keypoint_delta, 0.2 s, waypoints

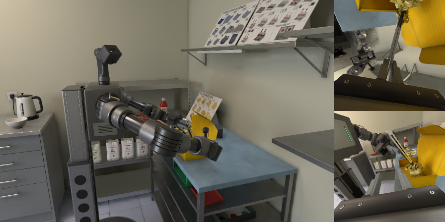R 115 456 1130, -42 11 90, 90 -1 43, 44. L 116 417 1244, 81 19 -56, 56 -54 63, 11. Base. Camera 1479, 0 25 97, 100 1 0

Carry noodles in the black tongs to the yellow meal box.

R500500499 L503540498497500498504495505 B500500500
